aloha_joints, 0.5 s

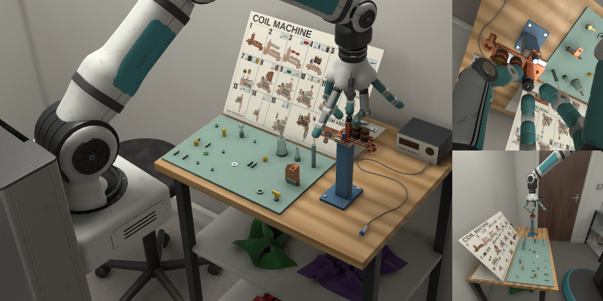R joints 11 42 82 0 56 -84, 671 -122 239, 0 1 -100, 31 95 1, 28, tips 0 -22 147, 111 -36 131, 13 18 147, -13 18 147, -109 -35 133. Torso joints 789. Base. Camera -444 -944 1162, 54 60 -59, 71 -70 -6
[0.201, 0.727, 1.436, 0.009, 0.978, -1.461, 0.18, 0.000, -0.022, 0.147, 0.111, -0.036, 0.131, 0.013, 0.018, 0.147, -0.013, 0.018, 0.147, -0.109, -0.035, 0.133, 0.789, 0.000, 0.000, 0.000]

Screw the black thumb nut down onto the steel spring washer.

[0.200, 0.727, 1.436, 0.007, 0.979, -1.482, 0.18, 0.000, -0.022, 0.147, 0.113, -0.037, 0.129, 0.014, 0.017, 0.146, -0.013, 0.018, 0.147, -0.112, -0.037, 0.129, 0.789, 0.000, 0.000, 0.000]
